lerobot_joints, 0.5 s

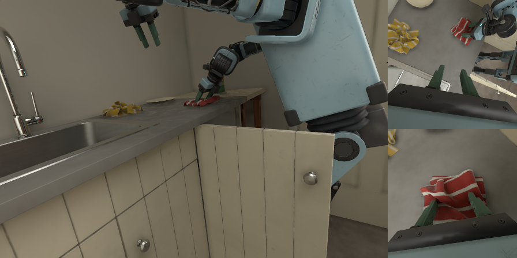R joints 98 12 -102 116 38 -103 117, 443 -23 934, 65 -15 -75, -21 -98 1, 74. L joints 120 63 -75 104 117 -89 -33, 456 266 1185, 9 -46 -88, -98 -18 -1, 38. Torso joints 465. Base. Camera -75 843 1064, 55 -80 -26, -84 -53 -12
{"right_j1.pos": 98.5, "right_j2.pos": 11.8, "right_j3.pos": -101.6, "right_j4.pos": 116.3, "right_j5.pos": 38.2, "right_j6.pos": -102.9, "right_j7.pos": 117.0, "right_grip.pos": 67, "left_j1.pos": 120.2, "left_j2.pos": 63.3, "left_j3.pos": -75.5, "left_j4.pos": 104.2, "left_j5.pos": 117.3, "left_j6.pos": -88.7, "left_j7.pos": -33.1, "left_grip.pos": 35, "t1.pos": 465.2, "forward.pos": 0.0, "left.pos": 0.0, "turn_left.pos": 0.0}

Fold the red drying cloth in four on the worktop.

{"right_j1.pos": 98.0, "right_j2.pos": 11.7, "right_j3.pos": -102.0, "right_j4.pos": 115.8, "right_j5.pos": 37.6, "right_j6.pos": -102.5, "right_j7.pos": 117.0, "right_grip.pos": 67, "left_j1.pos": 120.2, "left_j2.pos": 63.3, "left_j3.pos": -75.5, "left_j4.pos": 104.1, "left_j5.pos": 117.3, "left_j6.pos": -88.7, "left_j7.pos": -33.1, "left_grip.pos": 35, "t1.pos": 465.1, "forward.pos": 0.0, "left.pos": 0.0, "turn_left.pos": 0.0}
